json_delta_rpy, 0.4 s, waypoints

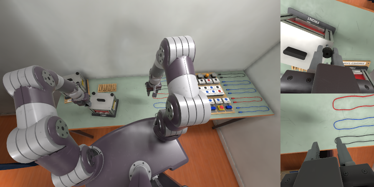R 328 -259 205, 0 1 -100, -25 -97 -1, 44. L 445 200 172, 1 0 -100, 26 97 0, 24. Base. Camera 4 -26 889, 45 -19 -87, -39 -92 0

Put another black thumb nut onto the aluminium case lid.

{"right": {"position": {"x": 0.0, "y": -0.1, "z": 0.0}, "rotation": {"roll": -0.1, "pitch": 0.0, "yaw": 0.0}}, "left": {"position": {"x": 0.8, "y": 0.2, "z": -11.0}, "rotation": {"roll": 0.0, "pitch": 0.0, "yaw": 0.4}, "grip": 0.16}, "base": {"forward": 0.0, "left": -0.1, "turn_left": 0.0}}
